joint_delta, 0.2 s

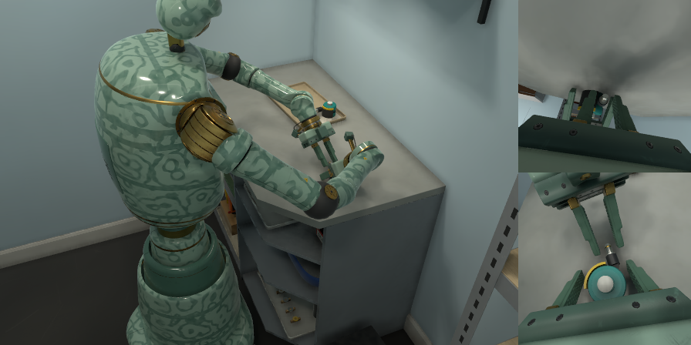R joints 56 26 -61 71 -109 77 -92, 522 -64 798, -8 67 -74, 99 11 -1, 76. L joints 66 25 -84 81 -106 42 136, 530 -15 809, 17 -69 -71, 97 23 1, 30. Torso joints 307. Base. Camera -156 -1113 1790, 29 73 -63, 92 -39 -2

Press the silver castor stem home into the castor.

R515516502534498516524500 L518542499551502512513518 B500500500
